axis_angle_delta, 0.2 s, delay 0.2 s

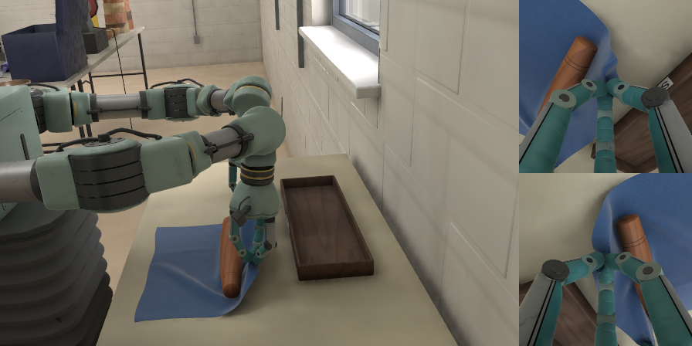R 573 -116 86, -10 -2 -99, -67 74 5, 0, tips 0 -10 147, 6 4 147, -5 4 148. L 557 122 87, -10 -1 -99, 40 91 -5, 0, tips 0 10 147, 5 -3 147, -5 -4 148. Base. Camera 621 -957 596, -3 92 -38, 100 1 -6

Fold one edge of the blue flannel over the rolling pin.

right position: -6.6 -0.3 -2.2; rotation: -0.13 0.99 0.02 0.1; gripper: 2.6; thumb: 0.0 2.2 -1.4; index: -2.7 -1.6 -2.2; middle: 2.7 -1.7 -2.4
left position: -6.5 -0.2 -2.1; rotation: 0.07 1.00 -0.05 0.1; gripper: 2.8; thumb: 0.0 -2.4 -1.5; index: -2.7 1.5 -2.2; middle: 2.8 1.7 -2.4
